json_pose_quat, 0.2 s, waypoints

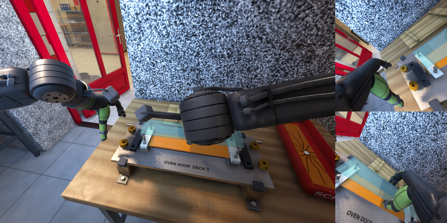R 407 5 140, 21 -2 -98, 98 1 21, 51, tips 15 14 124, 23 80 125, 7 80 125, -10 42 56, -22 42 51. L 407 257 126, 0 0 -100, -100 1 0, 96, tips 15 12 123, 24 -105 125, 6 -106 125, -10 -40 66, -22 -39 60. Base. Camera 107 18 429, 79 15 -59, 18 -98 0
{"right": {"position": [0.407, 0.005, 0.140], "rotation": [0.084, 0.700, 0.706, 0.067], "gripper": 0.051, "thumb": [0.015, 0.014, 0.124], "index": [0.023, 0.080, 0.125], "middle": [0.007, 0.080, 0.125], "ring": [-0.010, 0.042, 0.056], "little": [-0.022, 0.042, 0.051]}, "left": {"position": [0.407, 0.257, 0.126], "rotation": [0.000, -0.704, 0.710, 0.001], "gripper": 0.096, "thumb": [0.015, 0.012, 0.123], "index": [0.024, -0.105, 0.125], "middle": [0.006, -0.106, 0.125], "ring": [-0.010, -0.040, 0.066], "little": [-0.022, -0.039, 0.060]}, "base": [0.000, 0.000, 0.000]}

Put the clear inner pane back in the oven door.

{"right": {"position": [0.405, 0.004, 0.138], "rotation": [0.103, 0.698, 0.704, 0.085], "gripper": 0.036, "thumb": [0.016, 0.034, 0.122], "index": [0.022, 0.070, 0.125], "middle": [0.006, 0.070, 0.123], "ring": [-0.011, 0.042, 0.057]}, "left": {"position": [0.407, 0.257, 0.127], "rotation": [-0.002, -0.701, 0.713, 0.004], "thumb": [0.015, 0.013, 0.123], "index": [0.024, -0.106, 0.125]}}
